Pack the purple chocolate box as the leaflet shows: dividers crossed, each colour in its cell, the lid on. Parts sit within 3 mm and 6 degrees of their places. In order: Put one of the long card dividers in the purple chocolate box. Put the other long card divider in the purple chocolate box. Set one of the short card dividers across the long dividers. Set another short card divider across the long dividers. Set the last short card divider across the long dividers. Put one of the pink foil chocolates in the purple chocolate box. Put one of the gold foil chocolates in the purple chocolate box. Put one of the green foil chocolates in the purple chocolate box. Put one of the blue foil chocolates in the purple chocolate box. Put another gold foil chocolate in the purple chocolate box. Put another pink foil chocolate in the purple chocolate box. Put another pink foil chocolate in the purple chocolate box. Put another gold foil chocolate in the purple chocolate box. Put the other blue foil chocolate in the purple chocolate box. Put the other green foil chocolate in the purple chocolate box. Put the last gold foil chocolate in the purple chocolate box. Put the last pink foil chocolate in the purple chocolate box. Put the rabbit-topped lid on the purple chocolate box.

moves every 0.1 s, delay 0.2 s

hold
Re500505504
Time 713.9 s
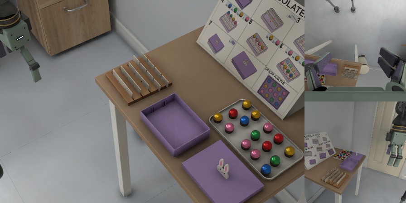C550 R417696444500600500430500571120e336660415

Re501513510
hold
hold
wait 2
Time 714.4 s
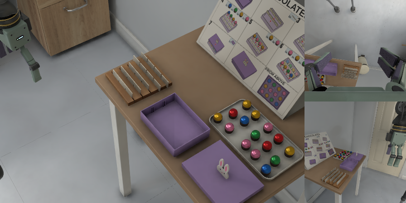C550 R417696444500600500430500571120e336664417

hold
B505497497
B515491491
B528483483
B539476476
B547471472
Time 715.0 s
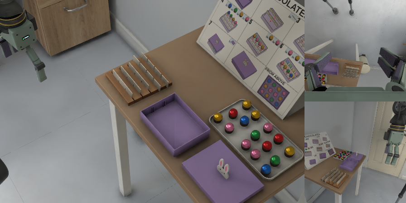C550 R421696444500600500431500572120e340664418

B551469469
B551469469
B548471471
B541475475
B532481480
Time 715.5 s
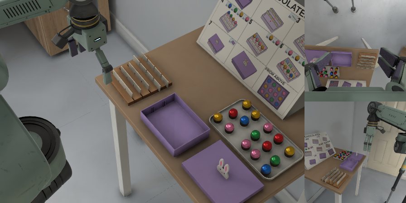C550 R466696443500600500439500579120e378664426

B519489488
B508496496
hold
hold
hold
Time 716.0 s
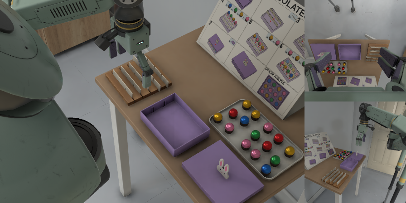C550 R486696441499600500443500582120e401664429

hold
hold
R500500501500500500460
R501502507500499500460
R502505516500497500460
R504510531500489500460
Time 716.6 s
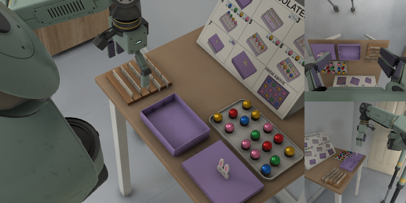C550 R485696442500600500443500582119e400664429

R507513543500480500460
R508515550500474500460
R508516554501471500460e517494511
R507517556501470500460e518495512
R507517558501469500460
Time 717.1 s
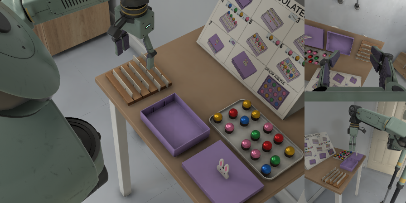C550 R488702462500600499421501561080e405664433

R508518555502471500460
R508520555502470500460
R507528548501470500466
R506539541501469500500
R504549527502469500500
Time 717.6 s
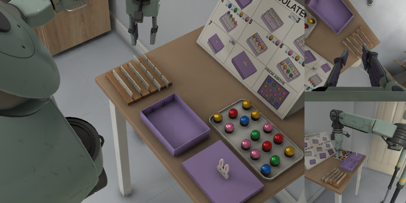C550 R493712491500600499401500510034e417664441

R502554513502471500500
R501555504501472500500
R501552501501474500500
R500538500501483499500
R500524499501491499500
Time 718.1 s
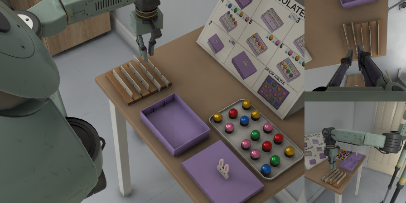C550 R494737501499600499407499462014e422674447

R500512500
R500507500
R500504500500500500500
R500502500
hold
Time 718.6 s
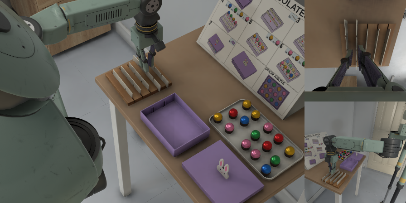C550 R494750501500600500415500447014e421680448

hold
R498501499
R496503497
R496508498
R498512499
R500512500
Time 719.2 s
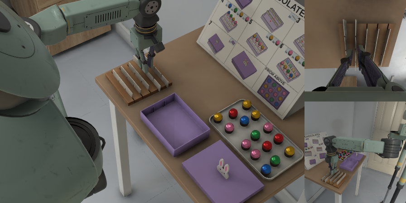C550 R494750500500600500415500447014e420680448

R500510500
R500506500
R500503500
hold
hold
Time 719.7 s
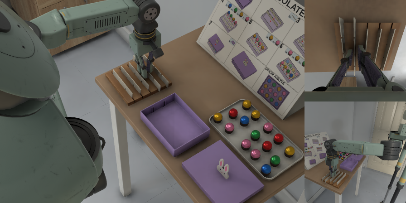C550 R493756500500600500415500447014e420683448

R500500500500500500486
hold
hold
hold
hold
hold
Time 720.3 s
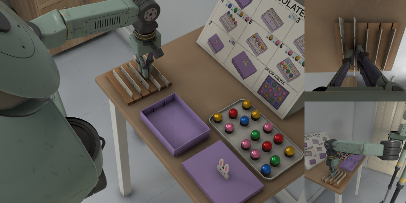C550 R493756500500600500415500447004e420683448

R500499500
R500492500
R501484498
R505475491
R510471483500499500500
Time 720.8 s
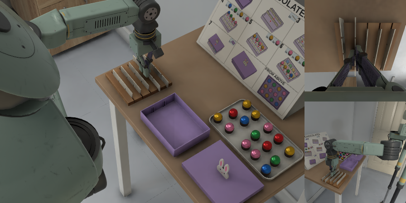C550 R493756500500600500415500447001e420682448

R517477470
R524488459499499500500
R528495452
R529499450499499500500
R529500450499498500500e512489502
